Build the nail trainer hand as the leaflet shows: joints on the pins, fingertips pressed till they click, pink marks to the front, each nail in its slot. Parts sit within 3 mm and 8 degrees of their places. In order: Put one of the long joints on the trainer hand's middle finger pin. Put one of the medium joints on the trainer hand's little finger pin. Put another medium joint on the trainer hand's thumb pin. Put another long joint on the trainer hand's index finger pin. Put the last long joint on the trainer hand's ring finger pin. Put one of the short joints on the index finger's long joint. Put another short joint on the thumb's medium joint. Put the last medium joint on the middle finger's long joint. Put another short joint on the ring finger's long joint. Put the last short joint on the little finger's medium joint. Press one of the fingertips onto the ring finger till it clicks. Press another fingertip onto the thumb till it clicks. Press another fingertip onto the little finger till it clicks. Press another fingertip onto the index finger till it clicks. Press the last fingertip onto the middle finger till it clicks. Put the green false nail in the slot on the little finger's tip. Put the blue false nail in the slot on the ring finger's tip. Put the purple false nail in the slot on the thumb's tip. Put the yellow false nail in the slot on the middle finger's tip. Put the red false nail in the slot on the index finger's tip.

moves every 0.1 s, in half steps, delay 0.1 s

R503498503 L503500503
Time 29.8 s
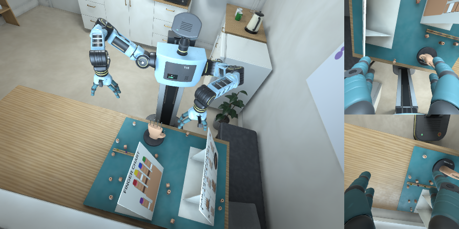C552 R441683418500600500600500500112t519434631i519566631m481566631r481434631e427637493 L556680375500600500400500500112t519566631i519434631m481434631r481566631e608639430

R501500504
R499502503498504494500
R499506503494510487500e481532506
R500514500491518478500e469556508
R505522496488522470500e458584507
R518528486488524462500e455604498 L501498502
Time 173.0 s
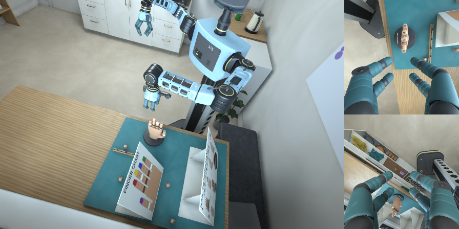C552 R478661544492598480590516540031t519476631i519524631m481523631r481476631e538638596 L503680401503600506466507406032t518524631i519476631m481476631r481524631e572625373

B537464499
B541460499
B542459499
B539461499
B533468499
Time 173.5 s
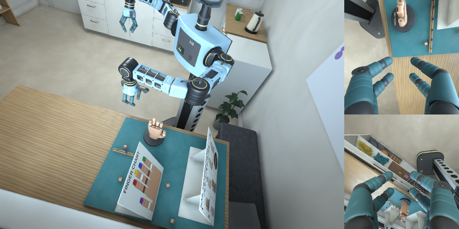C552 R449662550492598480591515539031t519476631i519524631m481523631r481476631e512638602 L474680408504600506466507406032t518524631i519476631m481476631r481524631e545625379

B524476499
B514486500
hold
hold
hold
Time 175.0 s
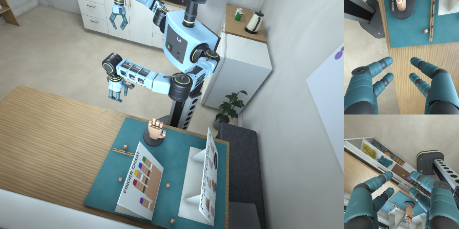C552 R436661554492598480591516539031t519476631i519524631m481523631r481476631e497638606 L460680411504600506466507406032t518524631i519476631m481476631r481524631e530625382

L526494466500520500500
L550496435498536501500
L569504412497552499500
L586512395497566499500
L595520387496578498500
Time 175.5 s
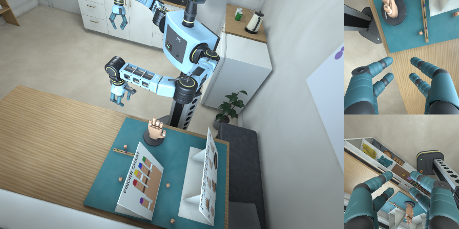C552 R435661554492598480591516539031t519476631i519524631m481523631r481476631e497638606 L466680402504600505450506414032t518524631i519476631m481476631r481524631e538625378

L605524383496586498500
L613528386496590498500
L623532389496594500500
L628536395496596500500
L634546401496598500500
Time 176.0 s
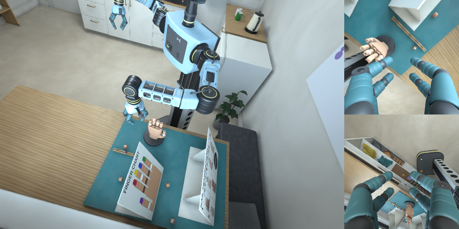C552 R435661554492598480591515539031t519476631i519524631m481523631r481476631e497638606 L488685378506600499409505458032t518524631i519476631m481476631r481524631e561628370

L636554404496600500500
L631568407494600501500
L623582410495600503500
L611596408495600503500
L600606405498598504500
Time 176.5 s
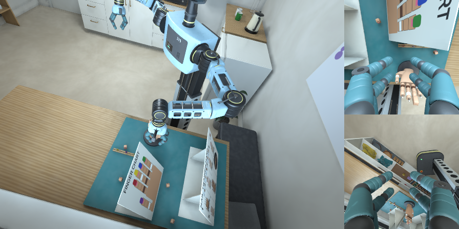C552 R436661554492598480591516539031t519476631i519524631m481523631r481476631e497638606 L515698358501600493404503529032t518524631i519476631m481476631r481524631e589631372

L587614404498596504500
L577620403498594504500
L564622401497590507500
L556622403497584507500
L547614411499572505500e439532483
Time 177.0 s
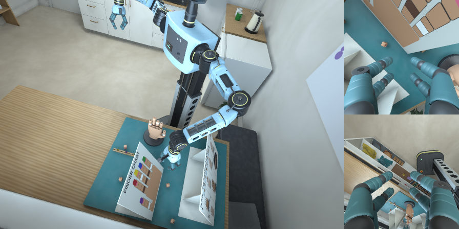C552 R436661554492598480591516539031t519476631i519524631m481523631r481476631e497638606 L533722337493600495446500584032t518524631i519476631m481476631r481524631e596634375

L535598423498560504500
L522574440496544505500
L513552460497530502500
L507530480497518502500
hold
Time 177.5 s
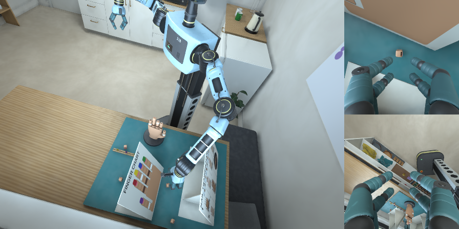C552 R435661553492598480591516539031t519476631i519524631m481523631r481476631e497638606 L540742322489599499484499599032t518524631i519476631m481476631r481524631e583642372

L500504500
hold
hold
hold
hold
hold
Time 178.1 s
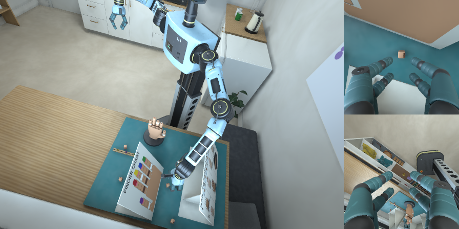C552 R435661553492598480591516539031t519476631i519524631m481523631r481476631e497638606 L540744321489599498488500599032t518524631i519476631m481476631r481524631e582643372

L499498503
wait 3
L501514502
L503532501
L503548501
L502554499
L502548499500500500500
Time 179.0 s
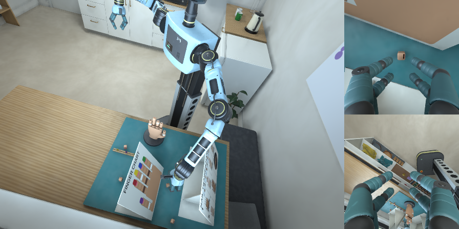C552 R436661554492598480591516539031t519476631i519524631m481523631r481476631e497638606 L540748321489599499488500599032t518524631i519476631m481476631r481524631e579646372

L503540501
L503524501
hold
L501502502
hold
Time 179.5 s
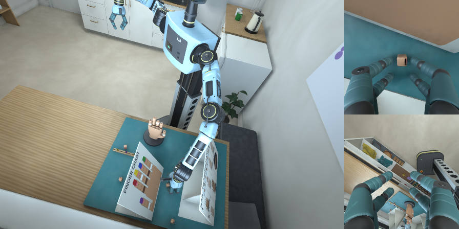C552 R435661553492598480591516539031t519476631i519524631m481523631r481476631e497638606 L540756321489599499488500599032t518524631i519476631m481476631r481524631e574652374

hold
Lt500495500i500504500m500505500r500494500
hold
Li500504500m500505500r500494500
Lt500495500i500504500m500505500r500494500
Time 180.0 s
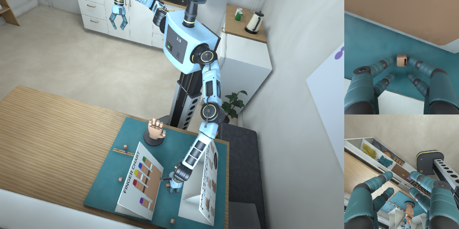C552 R435661554492598480591516539031t519476631i519524631m481523631r481476631e497638606 L540756321489599499488500599025t518520631i519479631m481480631r481519631e574652374

Li500504500m500505500r500494500
Lt500496500i500504500m500505500r500494500
Lt500495500i500504500m500505500r500494500
Li500504500m500505500r500494500
Lt500501500i500499500m500505500r500494500
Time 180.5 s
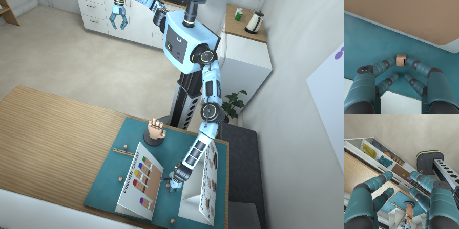C552 R435661554492598480591516539031t519476631i519524631m481523631r481476631e497638606 L540756321489599499488500599015t518515631i519483631m481486631r481512631e574652374

Lm500505500r500494500
Lm500505500r500495500
Lm500505500
Lt500495499i500508498m500507497r500492497
Lt500483493i500525489m500523486r500476485
Lt500498500i500502500m500504499r500499499
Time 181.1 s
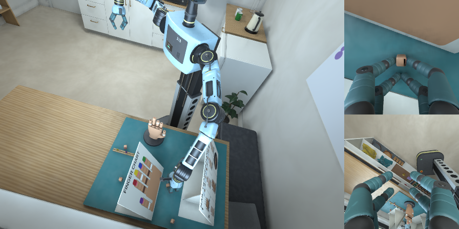C552 R435661553492598480591516539031t519476631i519524631m481523631r481476631e497638606 L540756321489599499488500599017t518516631i519483631m481492632r481505632e574652374

Lt500490496i500515494m500517492r500482491
Lt501480490i500530483m500531479r500469478
Lt501472483i500540472m500540467r500459465
L500490504t500474484
L501476509i500540472
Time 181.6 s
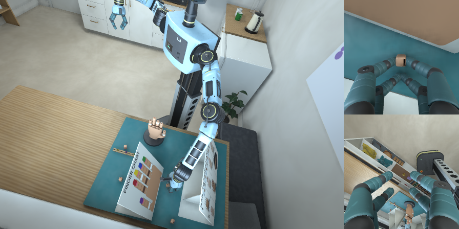C552 R435661554492598480591516539031t519476631i519524631m481523631r481476631e497638606 L540756321489599499488500599011t519512630i519485631m481494631r481504631e574652374

L499458526500504500500
L495444554501508502500t500475486
L489432586503516501500
L483424615503522501500
L479420632503526501500
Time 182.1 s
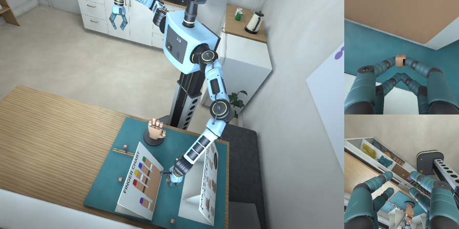C552 R435661553492598480591516539031t519476631i519524631m481523631r481476631e497638606 L539748328489599499492500600011t518512629i519485631m481494631r481503631e584643372

L476422635503528501500
L479428636502528499500
L482434641502530499500
L485438646502530499500
L485438651503532501500
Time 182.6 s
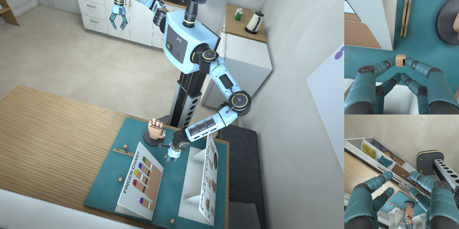C552 R435661554492598480591515539031t519476631i519524631m481523631r481476631e497638606 L535732356489599501512500599011t518512629i519485631m481494631r481503631e600634377

L487442645503530501500
L489448633503524501500
L491460610502518499500
L494472583502514499500t500476486i500541471
L497484553
